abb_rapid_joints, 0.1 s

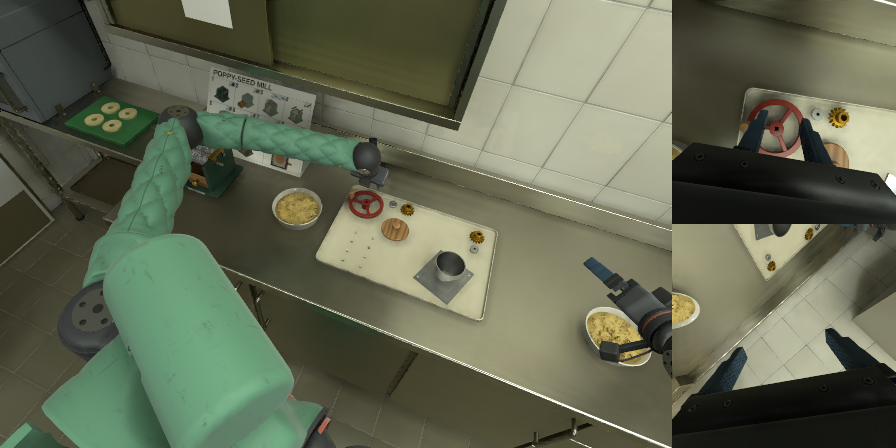R joints 101 100 -79 131 -88 48 -134, 603 -493 414, 80 34 -50, -6 87 49, 110. L joints 91 37 -98 102 -119 73 76, 872 110 116, 47 3 -88, 8 -100 1, 44. Torso joints 667. Base. Camera 35 -197 999, 55 28 -79, 51 -86 5
T_ROB_R: MoveAbsJ [101.0,100.4,-79.0,130.6,-87.7,48.2,-134.0], vmax, fine, tool0;
T_ROB_R: g_MoveTo 110.0;
T_ROB_L: MoveAbsJ [91.0,37.1,-98.1,102.2,-118.5,73.2,75.7], vmax, fine, tool0;
T_ROB_L: g_MoveTo 44.2;
Set_torso [667.1];
Set_base [0.0,0.0,0.0];

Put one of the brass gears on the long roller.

T_ROB_R: MoveAbsJ [101.1,100.3,-78.8,130.6,-87.6,48.4,-133.9], vmax, fine, tool0;
T_ROB_L: MoveAbsJ [90.2,31.0,-98.7,98.3,-122.2,72.7,78.7], vmax, fine, tool0;
Set_torso [665.8];
Set_base [0.1,0.0,0.0];
